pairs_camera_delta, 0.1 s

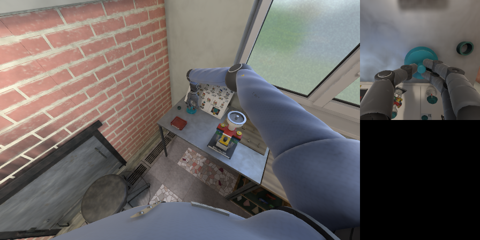R 117 -119 1192, 0 64 77, -76 -50 41, 9, tips 0 -16 176, 15 16 178, -15 14 177. Base. Head 2 50. Camera 1670, 0 -64 -77

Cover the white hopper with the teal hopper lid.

position x=+1 y=-8 z=-10 grip=-9 thumb thumb_x=+0 thumb_y=+10 thumb_z=-4 index index_x=+0 index_y=-7 index_z=-2 middle middle_x=+0 middle_y=-7 middle_z=-3
